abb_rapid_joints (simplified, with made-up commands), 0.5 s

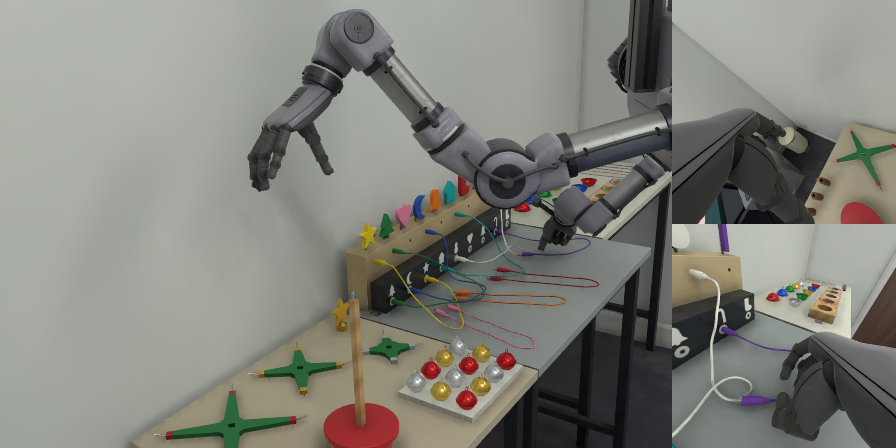R joints -50 39 99 -18 -61 163, 153 -598 24, 41 -17 -90, -41 -91 -1, 6, tips 15 31 108, 22 62 109, 5 43 74, -11 40 66, -27 38 60. L joints 69 2 73 158 109 -166, 694 238 497, -6 9 -99, -86 -51 1, 96, tips 15 12 123, 26 -105 124, 5 -106 125, -16 -106 122, -40 -102 103. Torso joints 519. Base. Camera 516 1330 806, 10 -94 -34, -99 -8 -6
T_ROB_R: MoveAbsJ [-49.9,39.5,98.8,-17.9,-61.1,163.1], v10, fine, tool0;
T_ROB_R: g_MoveTo 6.2;
T_ROB_R: Set_thumb [15.0,31.3,108.4];
T_ROB_R: Set_index [22.2,61.8,109.4];
T_ROB_R: Set_middle [5.0,43.1,74.2];
T_ROB_R: Set_ring [-11.3,40.2,66.1];
T_ROB_R: Set_little [-27.0,37.6,59.6];
T_ROB_L: MoveAbsJ [68.9,1.7,72.6,157.8,109.2,-166.0], v10, fine, tool0;
T_ROB_L: g_MoveTo 96.0;
T_ROB_L: Set_thumb [15.0,12.0,123.1];
T_ROB_L: Set_index [25.9,-105.4,124.4];
T_ROB_L: Set_middle [5.0,-106.2,125.3];
T_ROB_L: Set_ring [-16.1,-106.3,121.7];
T_ROB_L: Set_little [-39.7,-102.0,103.2];
Set_torso [518.5];
Set_base [0.0,0.0,0.0];

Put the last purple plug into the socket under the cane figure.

T_ROB_R: MoveAbsJ [-49.9,38.8,97.7,-19.7,-59.2,163.6], v20, fine, tool0;
T_ROB_R: Set_thumb [15.1,31.4,108.4];
T_ROB_R: Set_index [22.3,61.6,109.4];
T_ROB_R: Set_middle [5.0,43.3,73.7];
T_ROB_R: Set_ring [-11.8,40.0,65.4];
T_ROB_R: Set_little [-26.9,37.4,59.1];
Set_base [0.1,-0.1,0.0];
